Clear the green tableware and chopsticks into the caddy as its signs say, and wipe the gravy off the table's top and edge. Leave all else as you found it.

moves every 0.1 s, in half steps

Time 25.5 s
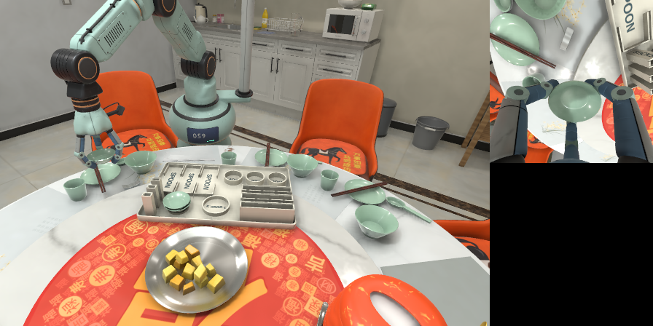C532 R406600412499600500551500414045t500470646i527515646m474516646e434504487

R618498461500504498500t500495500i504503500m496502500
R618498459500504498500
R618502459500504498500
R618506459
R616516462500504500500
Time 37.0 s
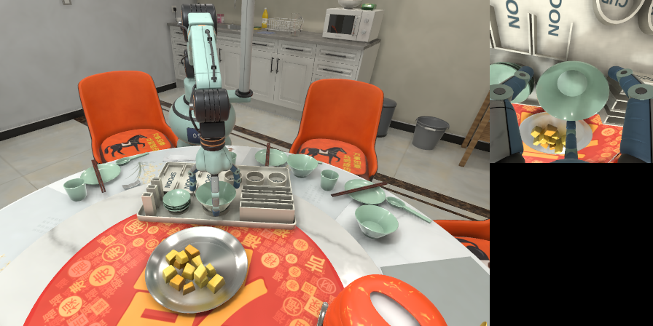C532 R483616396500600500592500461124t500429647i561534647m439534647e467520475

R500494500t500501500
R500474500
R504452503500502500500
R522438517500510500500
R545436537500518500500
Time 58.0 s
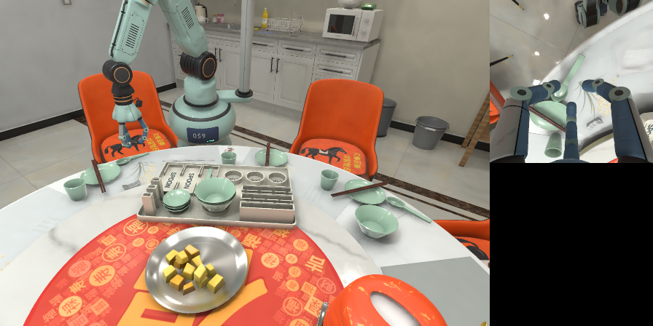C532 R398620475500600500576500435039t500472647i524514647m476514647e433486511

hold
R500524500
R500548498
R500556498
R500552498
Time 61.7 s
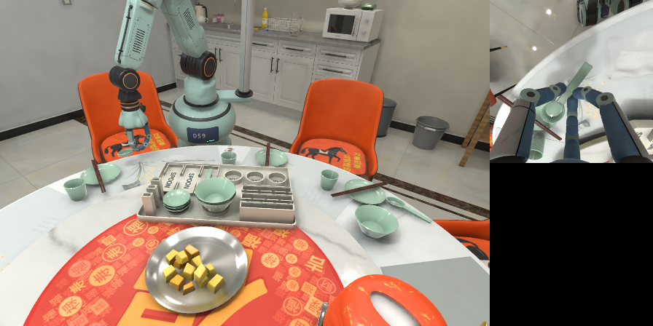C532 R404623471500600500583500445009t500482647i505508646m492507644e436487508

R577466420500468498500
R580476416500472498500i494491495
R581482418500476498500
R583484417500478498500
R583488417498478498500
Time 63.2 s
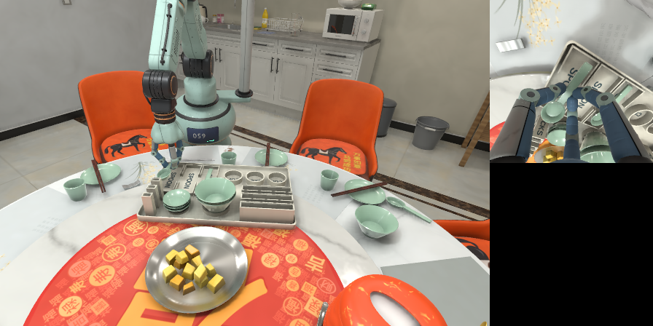C532 R445616431500600500600500495009t500482647i505507646m492507644e451494495

R500536498
R500540498
R500530500i495490495
R500518500
hold
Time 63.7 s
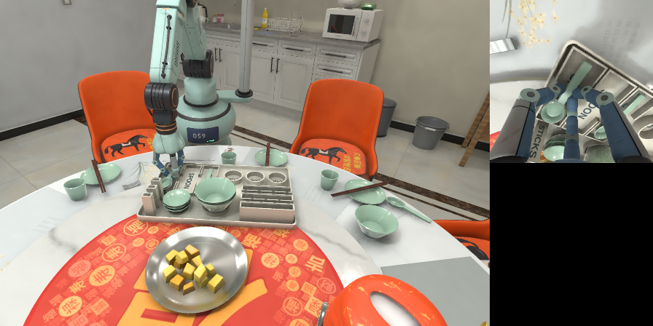C532 R445624430500600500600500494009t500482647i506507646m492507644e451498491

hold
hold
R500498500t500506498i497495498m502497499
Rt500501500i499500500m501500500
R500498500t500498500i502501500m498501500
R500496500t500496500i504502500m496502500
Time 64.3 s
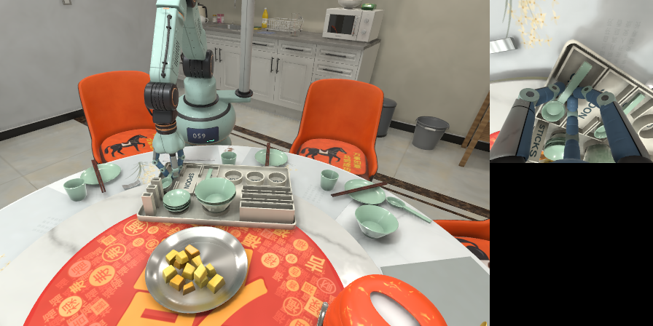C532 R445623430500600500600500494013t500479648i507508646m491508645e451498491

Rt500494499i511504500m492503500
R500494500i511504500m492503501
R500480500t500501499i508502501m494502502
R500462500
R500458500i502500501
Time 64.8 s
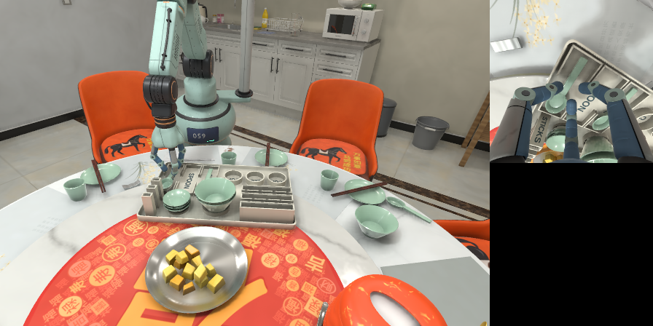C532 R445617430500600499600500494027t500477647i518511647m482511646e451496493

R500462500m499500500
R500478500m499500500
hold
hold
hold
R518488514t500492500i508503500m493504500
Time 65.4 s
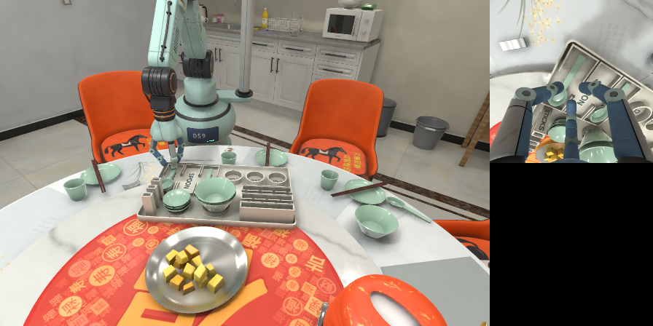C532 R445613430500600500600500494028t500478647i518512647m481511646e451494496

R542480529
R568482546500502500500
R586492560
R595500565
R597504567
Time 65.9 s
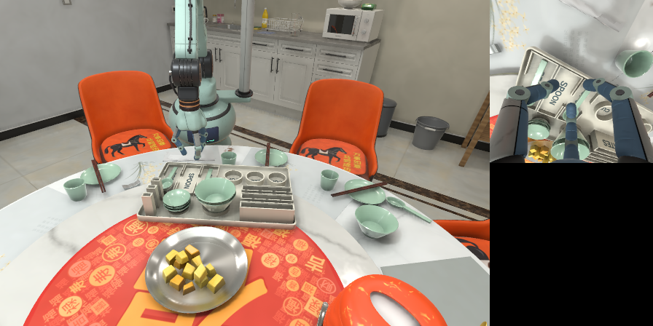C532 R464610443499600499600501493044t500470647i526514647m474515647e458487506

R597506565502502498500
R595508565
R595510565
R597510567
R597508567500502498500
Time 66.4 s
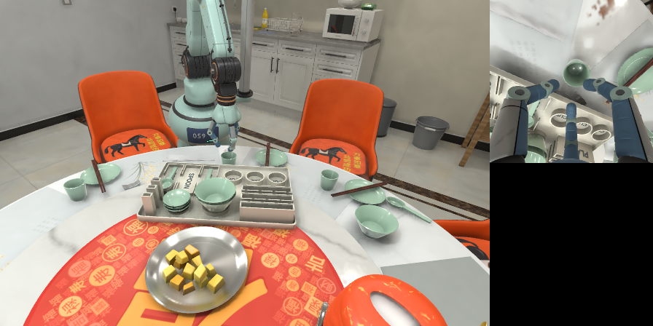C532 R490612462499600500600500492044t500470647i526515647m474515647e465484513

R597508567
R597510567502502498500
R597514565
R594516563
R590518562
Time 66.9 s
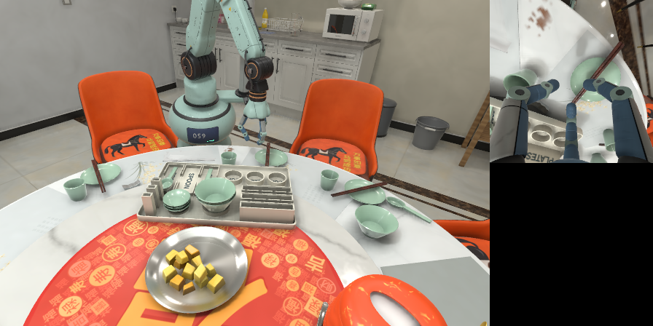C532 R513615478500600499600500491044t500470647i526515647m474515647e475484516

R574522549502502500500
R552522534
R526514517
R507506505
R500502500500500498500
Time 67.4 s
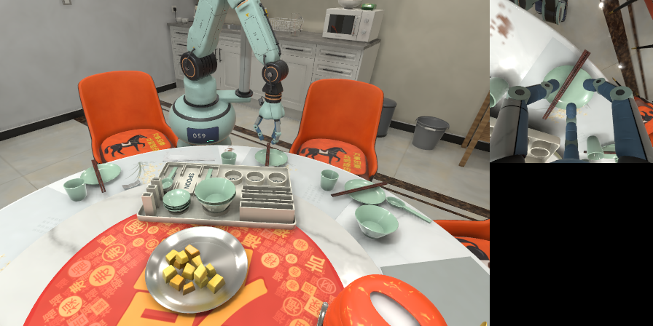C532 R528620488499600500599501490044t500470647i526515647m474515647e483487515

hold
hold
R499518492
R498538486
R500546484500502500500
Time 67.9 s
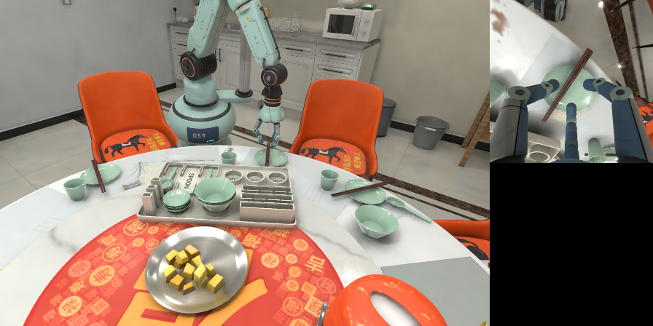C532 R527624487500600500599500490044t500470647i526515647m474515647e485490513

R501544488
R501540494
R500532498
R500518500
R500506500
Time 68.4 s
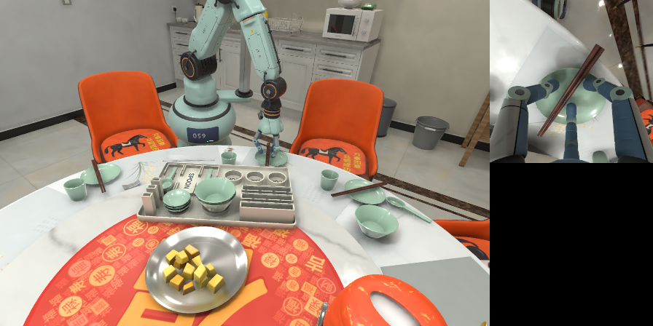C532 R528633485500600500599500489044t500470647i526515647m474515647e490495508

hold
hold
Rt500506500i495497500m504498500
hold
Rt500506500i495497500m504498500
Rt500506500i494497500m504497500
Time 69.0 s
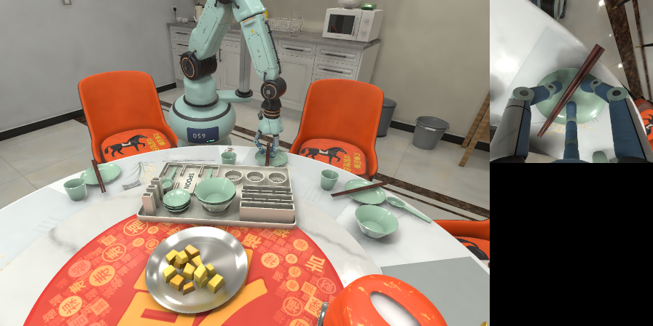C532 R528633485500600500599500489035t500475647i522512647m477513647e490495508

Rt500506500i495497500m504497500
Rt500506500i494497500m504497500
Rt500506500i494497500m504498500
Rt500503500i494497500m504498500
Rt500500499i499499499m505497500
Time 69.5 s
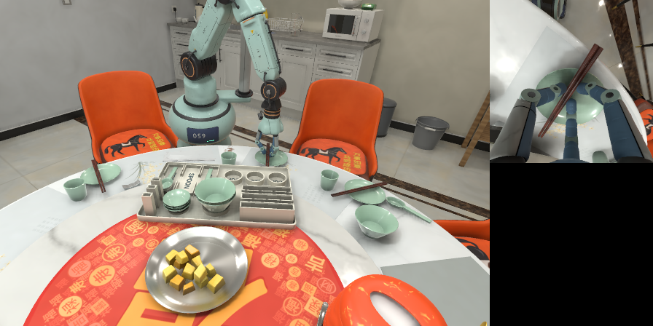C532 R528633485500600500599500489020t500483648i514509648m483510647e490495508

Rm505497500
Rm505497499
Rm505496500
Rm505496500
Rt500501500m503497499
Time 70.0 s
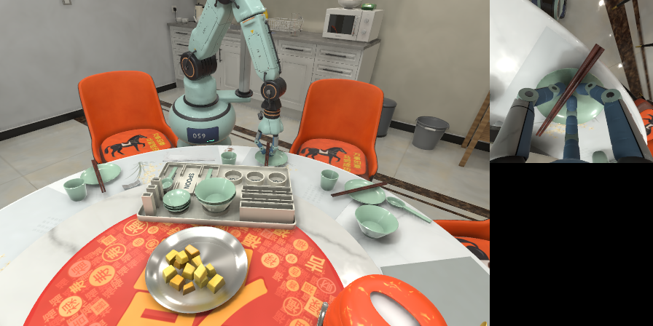C532 R528633485500600500599500489018t500481647i514509647m488508648e490495508

Rt500507497i493495496m507495495
Rt500514494i485491492m514491490
R500496500t500518491i481489488m517488487
R500478500498500496500t500518491i488490492m513488490
R498456498495504491500t500518491m511487491
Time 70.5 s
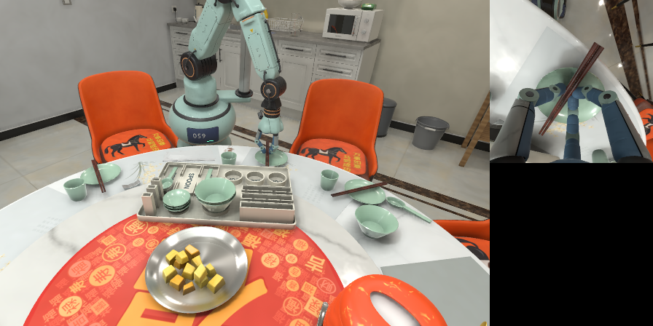C532 R528632485500600499599500489007t500482646i507506643m495506644e489494509

R487440492490522483500i491490494
R475434479485542476500m510487491
R459434463484554470500
R445438446484560470500t500517491i492490493m509486491
R436444435484562472500
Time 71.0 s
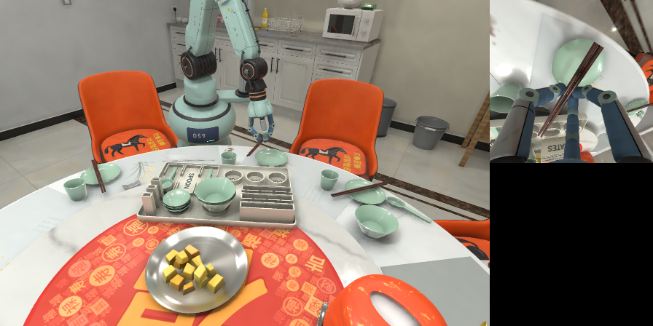C532 R520614476520596482585474454007t500482647i507506644m495506644e471482520

R431446428484562472500
R424448423484564470500t500518491i493489494m509485492
R422450423484564470500
R427454426484560468500
R429456428484560466500i494489494m508485491
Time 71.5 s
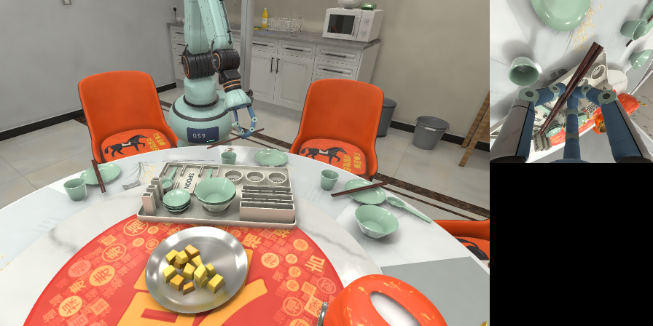C532 R501601456528584454535446423007t500481647i507505643m495505645e459477529

R431460432485558463500
R431458430483558460500t500519490i494489495m507485492
R433458430483554458500
R433458430483552456500
R433460430480550454500i495490495m506485493
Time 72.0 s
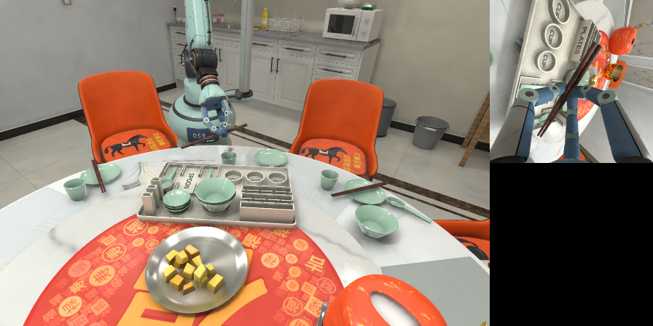C532 R483589436527565429471435430007t500481647i507505644m495505644e456476529

R431458428478548454500
R431458426478544452500t500520489i496490495m505484492
R428456424476542449500
R426456420474538449500
R423454417472534453500i497489496m505485493
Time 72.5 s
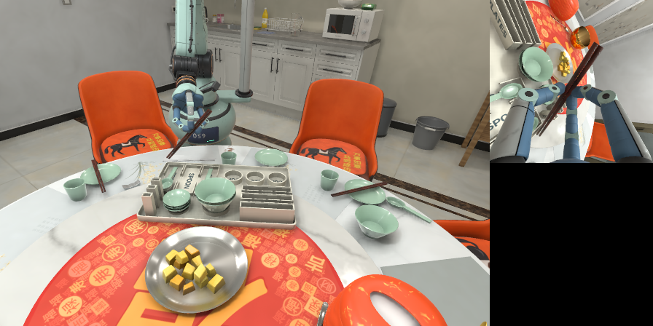C532 R466577417519541411424448460007t500481647i507504644m494504644e454480520

R423456417473526457500t500518491i487492491m515490489
R423460415471522459500
R421474415468520455500
R426488418470516451500
R449510444479510456500
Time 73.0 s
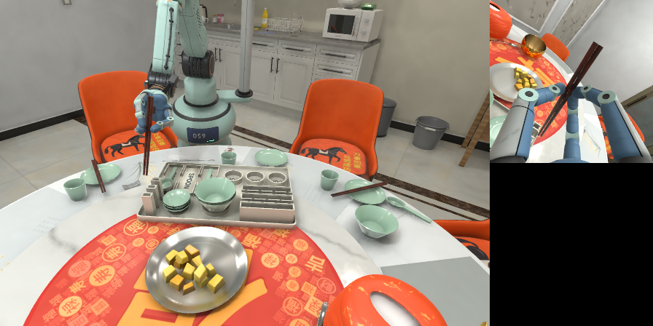C532 R442566392508507401402484491007t500481646i507505643m495505644e448489502

R472526469486504465500
R491522489494502483500
R500510496497500494500
R502502500
Rm513488489
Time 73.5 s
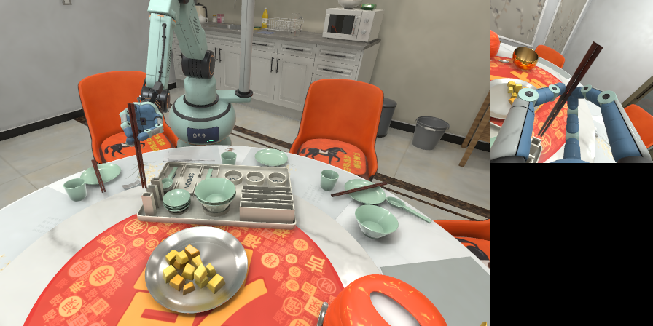C532 R439570388507500400400501493007t500481646i507505643m495506644e445496494

R500502500500502500500
R500510500502506500500
R500518500504508498500
R502520500504508498500
R502520500504506498500
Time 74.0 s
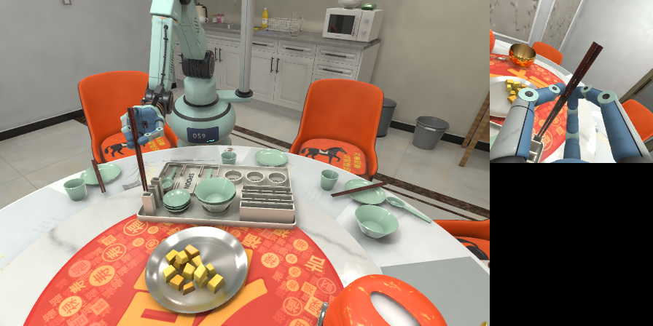C532 R438573388502501400400502498007t500481646i507505643m495505644e447497493

R500520500
R498518500
R500512500
hold
Ri488490491m512487489
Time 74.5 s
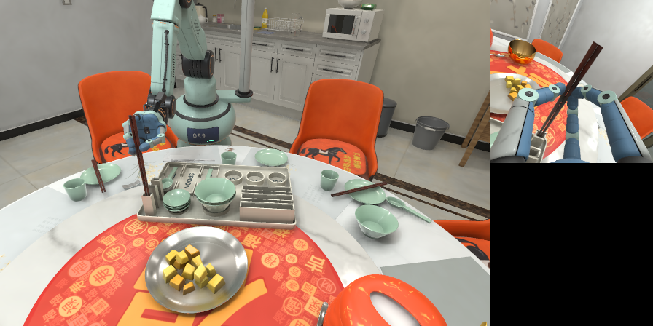C532 R439577388501502400400502499007t500481646i507505643m495505644e447498491

hold
R498502500
R498520500
R500538500
R500548500
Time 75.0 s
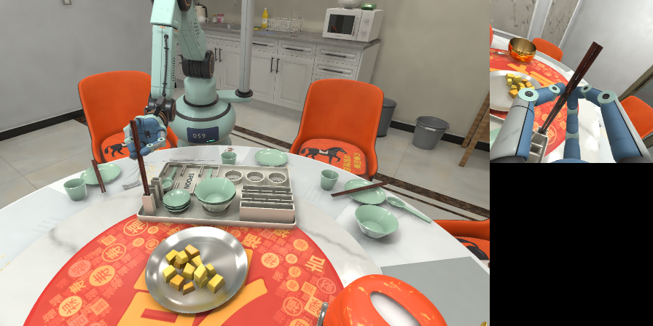C532 R438581388501502400400502499007t500481647i507505643m495505644e446501488

R500548500
R500544500
R500538500
R500522500
R502508500
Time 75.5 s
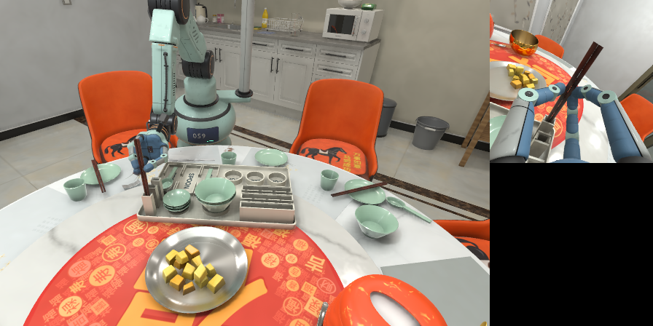C532 R438592388501502400400503499007t500481647i507505643m495505644e445509481

hold
hold
Rt500513494i491492493m510491492
R500498500t500505498i497497498m503496498
Rt500499500i501500500m499500500
R498496504t500497500i503502500m497501500
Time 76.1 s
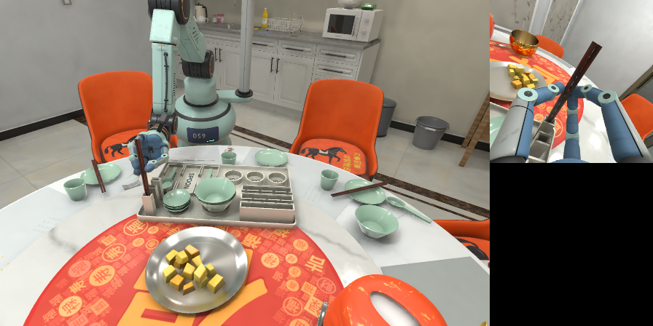C532 R439591388501502400400502499010t500479647i508506644m494506645e445509481

R499494524504500500500t500496500i504502500m496502500
R500490546508500499500t500487499i514508502m481510501
R501484558508502501500t500489499i515508502
R499478559509502509500t500496499i512506502m486506501
R495480539514502533500t500502500i507503501m494502501
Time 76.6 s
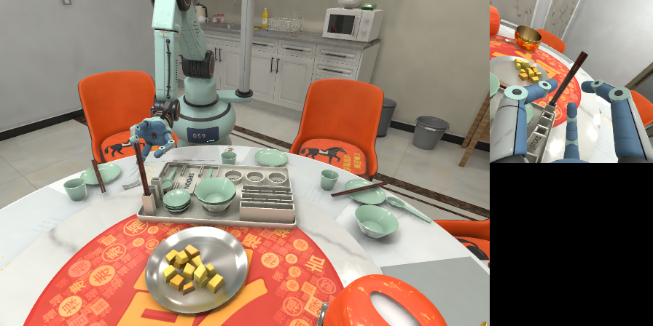C532 R438588401499510400400497500042t500468646i523514646m476515646e446500489

R490488519519500558500
R484496514523496570500
R476502519525496572500
R469506524527494569500
R465508528531492569500
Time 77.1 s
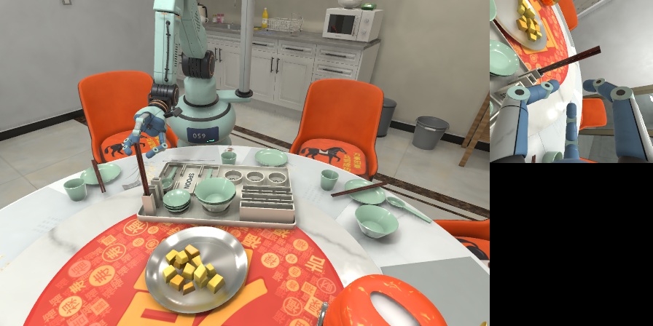C532 R431588406491528404422438489043t500470646i525515646m474515646e447491499

R459510531532490567500
R458512533534490564500
R452514538536488564500
R449516540538484562500
R443518543541482559500
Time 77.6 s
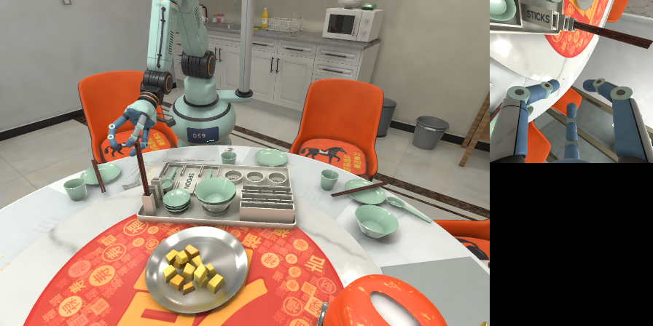C532 R418592417480549415473414457043t500470646i525515646m474515646e446485508

R443520543543480557500
R450518538543476553500
R457516531543470553500
R463512527544466551500
R463512527546462547500
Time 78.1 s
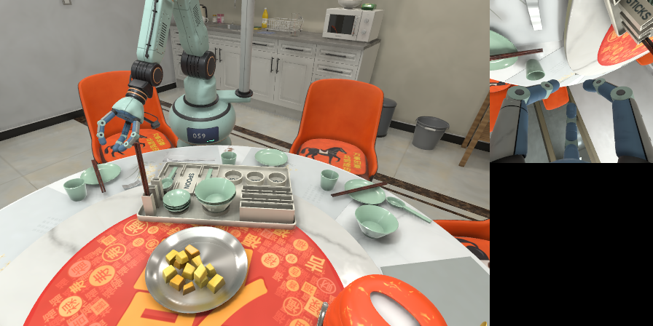C532 R406597426472566430524434429043t500470646i525515646m474515646e445483513

R463512527545460543500
R461514529547458541500
R456516534548456534500
R450518536548456530500
R455516530537468522500
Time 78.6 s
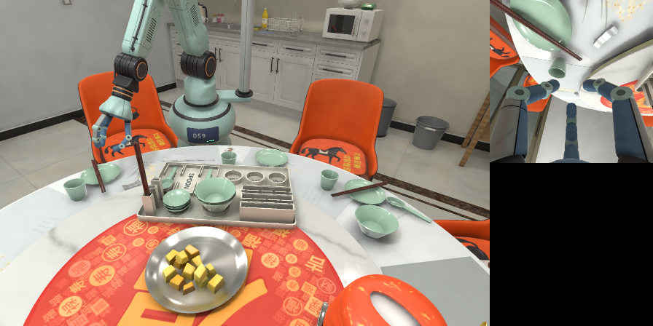C532 R394602436470583452572487432043t500470646i525515646m474515646e442483513

R470510520524478513500
R480506515517482508500
R480506515515482506500
R479508513517482504500
R478510515521476506500
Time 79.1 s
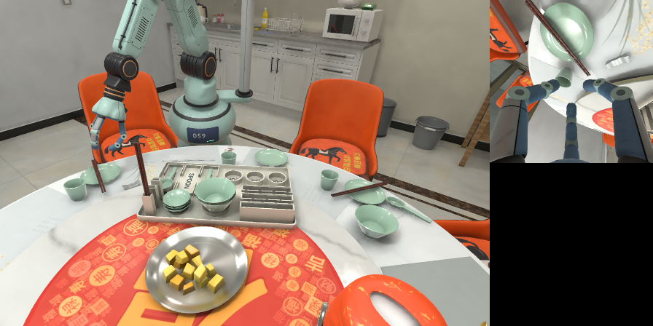C532 R388604440471588462583503445043t500470646i525515646m474515646e439484512

R467516524531462508500
R457522531539448507500
R455524530541442505500
R459526527540438501500
R465528526538436497500
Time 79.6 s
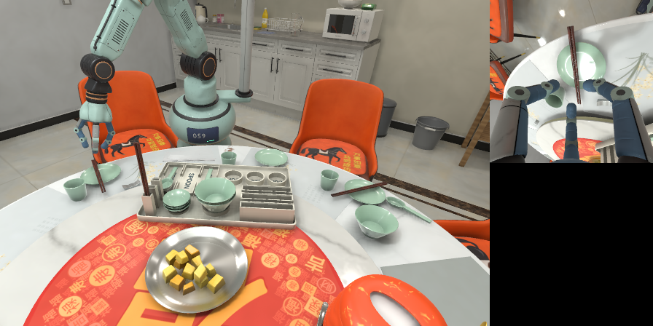C532 R379610447480596480598518491043t500470646i525515646m474515646e431489507

R468530522533434492500
R472532518529432486500
R477532513524436485500
R487528508517450488500
R495522505511466491500
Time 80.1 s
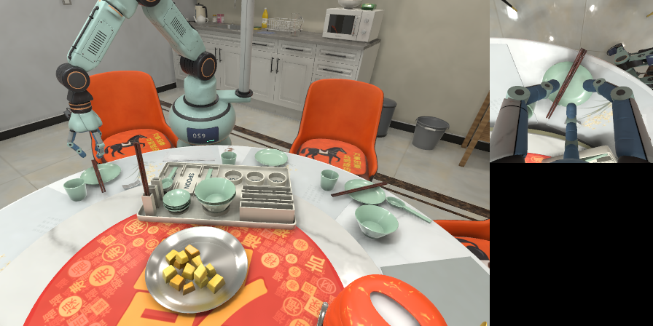C532 R373619452498600499586502551043t500470646i525515646m474515646e420498500

R498512502505484493500
hold
hold
R503518492
R506538483
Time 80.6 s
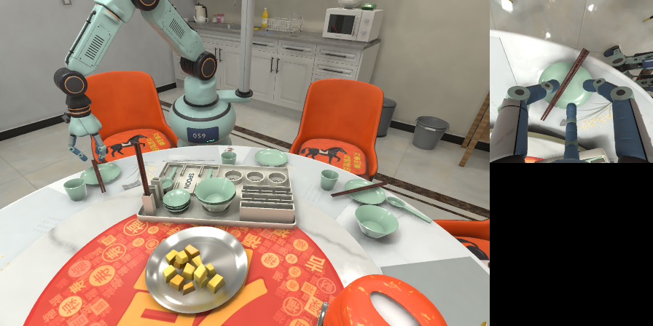C532 R373622451501600500584499555043t500470646i525515646m474515646e418500498

R506548483
R505544487
R503540492
R502534498
R500518500
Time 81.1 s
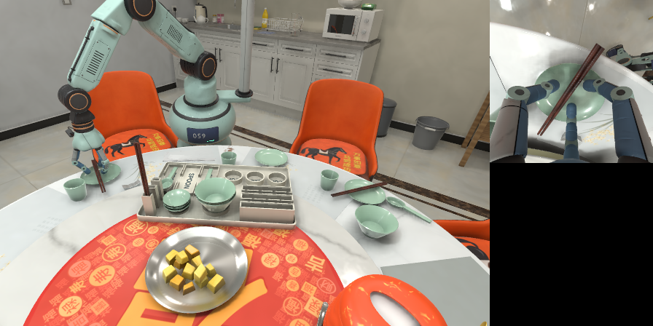C532 R374633449501600500584499555043t500470646i525515646m474515646e415507492

R500506500
R500500500
hold
Rt500504500i497498500m504498500
hold
Rt500504500i497498500m504498500
Rt500504500i497498500m504498500
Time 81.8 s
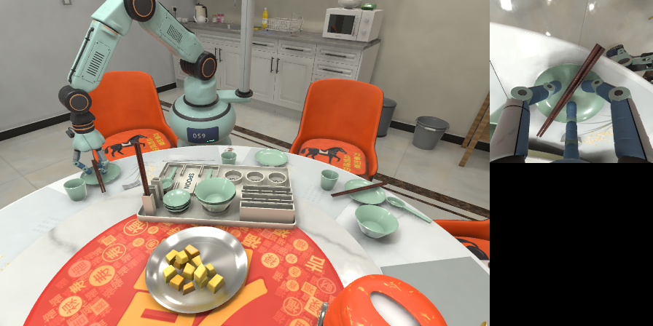C532 R374633448501600500584500555036t500474646i523513646m478513646e415507492

Rt500504500i497498500m503498500
Rt500504500i497498500m504497500
Rt500504500i497498500m504497500
Rt500504500i497498500m504498500
Rt500504500i497498500m504498500
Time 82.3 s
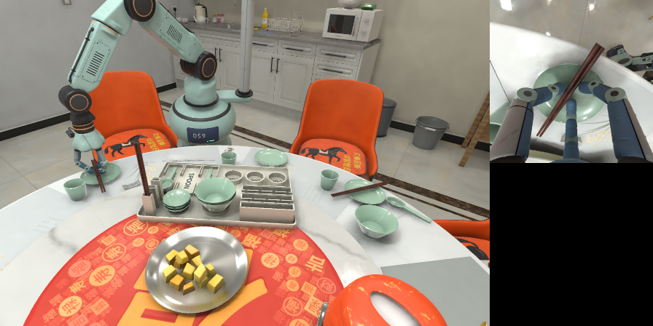C532 R374633448501600500584500555024t500481646i518510646m483510646e415507492

Rt500504500i496498500m504498500
Rt500499500m504497500
Rt500499500i496498500m499500500
Ri496497500
Ri496497500
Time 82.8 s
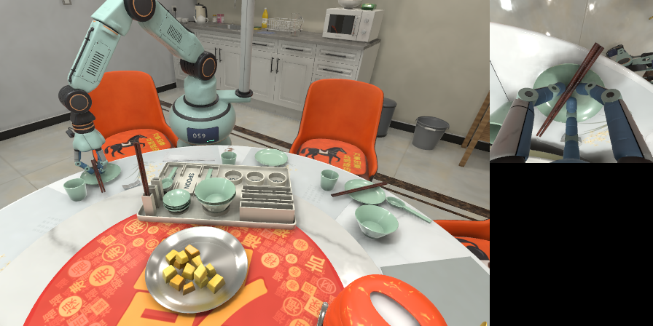C532 R374633449501600500584500555019t500480647i514508647m485509647e415507492

Ri498499500
Rt500507497i494496496m508495496
Rt500513494i487492492m516490492
Rt500517491i482489488m520488488
R500496500500502502500t500517492i487489491m513490492
